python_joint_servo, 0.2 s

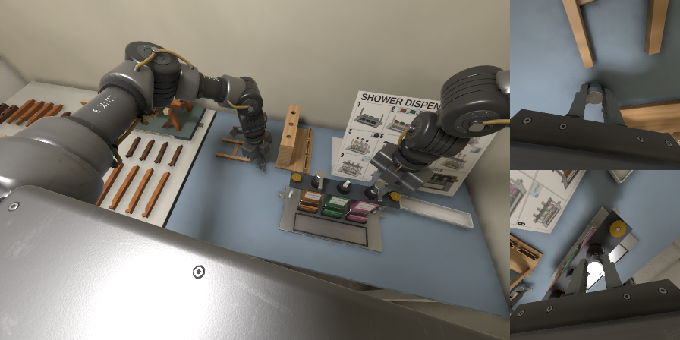R joints 111 28 -128 118 -57 4 -151, 460 -226 175, 0 0 -100, -56 -83 0, 25. L joints 81 17 -114 76 -55 7 38, 543 126 19, -8 -20 -98, 92 -39 0, 25. Torso joints 795. Base. Camera 116 20 676, 50 15 -85, 29 -96 0
right.servo_j([1.932, 0.488, -2.236, 2.064, -1.000, 0.065, -2.632])
right.gripper.move(0.025)
left.servo_j([1.410, 0.296, -1.988, 1.329, -0.952, 0.124, 0.657])
left.gripper.move(0.025)
torso.move(0.795)
base.move(0.000, 0.000, 0.000)

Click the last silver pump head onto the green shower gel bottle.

right.servo_j([1.934, 0.488, -2.235, 2.064, -1.001, 0.067, -2.632])
right.gripper.move(0.001)
left.servo_j([1.422, 0.302, -1.982, 1.347, -0.963, 0.124, 0.666])
left.gripper.move(0.000)
